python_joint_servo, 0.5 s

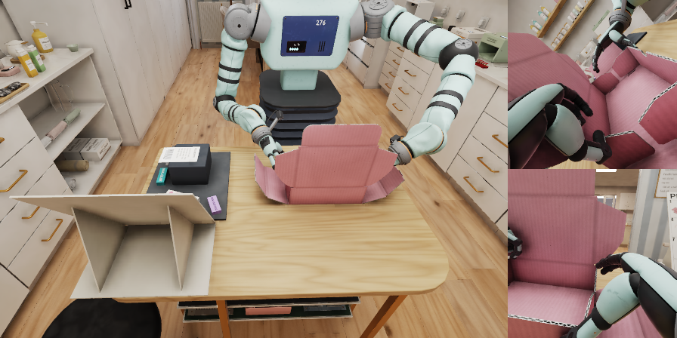R joints 4 15 -18 116 29 -47 60, 467 -96 65, 34 67 -66, 94 -22 26, 81, tips 13 -19 99, 18 97 99, 3 97 101. L joints 75 49 -94 74 -22 39 72, 535 88 66, 6 -36 -93, -16 92 -37, 16, tips 14 -19 89, 14 -58 91, 5 -37 62. Torso joints 278. Base. Camera 1079 -215 565, -77 2 -64, 3 100 0
right.servo_j([0.064, 0.270, -0.307, 2.017, 0.506, -0.816, 1.047])
right.gripper.move(0.081)
right.move_thumb(0.013, -0.019, 0.099)
right.move_index(0.018, 0.097, 0.099)
right.move_middle(0.003, 0.097, 0.101)
left.servo_j([1.311, 0.853, -1.633, 1.298, -0.388, 0.675, 1.264])
left.gripper.move(0.016)
left.move_thumb(0.014, -0.019, 0.089)
left.move_index(0.014, -0.058, 0.091)
left.move_middle(0.005, -0.037, 0.062)
torso.move(0.278)
base.move(0.000, 0.000, 0.000)

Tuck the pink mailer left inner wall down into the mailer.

right.servo_j([0.107, 0.239, -0.309, 1.969, 0.545, -0.898, 1.095])
right.move_thumb(0.012, -0.019, 0.099)
right.move_index(0.018, 0.097, 0.100)
right.move_middle(0.003, 0.098, 0.100)
left.servo_j([1.291, 0.842, -1.622, 1.278, -0.386, 0.687, 1.241])
left.gripper.move(0.023)
left.move_thumb(0.018, -0.011, 0.090)
left.move_index(0.014, -0.057, 0.091)
